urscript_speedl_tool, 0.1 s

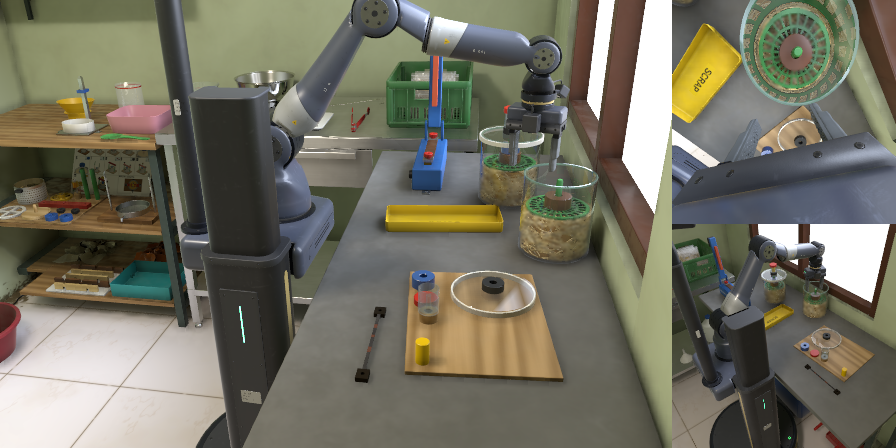R 398 451 1268, 0 100 1, 84 0 -54, 72. Base. Camera 681, -2 41 91, 100 5 0

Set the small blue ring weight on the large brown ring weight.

speedl(in_tool([-0.228, -0.135, 0.089, 0.03, -0.02, 0.00]), a=5)
rq_move(89)
set_base([0.000, 0.000, 0.00])
